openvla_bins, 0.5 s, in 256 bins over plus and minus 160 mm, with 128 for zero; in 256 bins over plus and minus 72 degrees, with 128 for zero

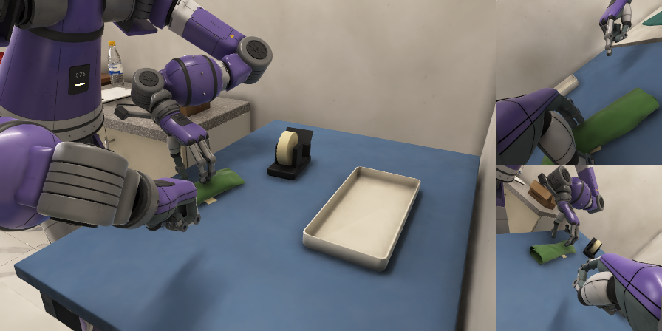R -106 108 554, 13 79 60, 35 -60 72, 0, tips 33 78 94, 29 110 121, 5 40 64, -10 38 59. L -116 21 813, 19 94 27, -77 -3 64, 51, tips 15 -14 125, 23 -80 125, 6 -79 125, -10 -40 66. Base. Camera 396, 0 -91 -42

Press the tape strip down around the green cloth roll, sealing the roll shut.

128 128 128 128 128 128 0 128 128 128 128 128 128 128 128 128 128 128 128 126 133 132 129 127 130 135 128 128 128 129 128 128 128 128 128 128 128 128 128 128 128
